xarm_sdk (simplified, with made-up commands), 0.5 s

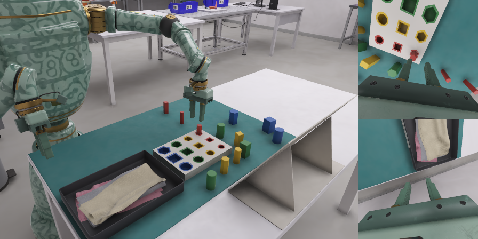R 496 -158 906, 34 0 -94, 94 0 34, 39. L 552 389 852, 5 -5 -100, -99 -15 -4, 33. Base. Camera 1206 -291 1367, -65 58 -49, 66 75 1
right.set_servo_cartesian([495.7, -158.5, 906.3, 160.2, -0.2, 89.9])
right.set_gripper_position(303)
left.set_servo_cartesian([552.4, 388.6, 851.7, -177.8, -3.0, -81.4])
left.set_gripper_position(255)
base.move(0.0, 0.0, 0.0)

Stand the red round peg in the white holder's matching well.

right.set_servo_cartesian([495.9, -158.4, 906.4, 160.2, -0.2, 89.9])
left.set_servo_cartesian([518.3, 396.6, 852.1, -175.5, -10.0, -62.7])
left.set_gripper_position(278)
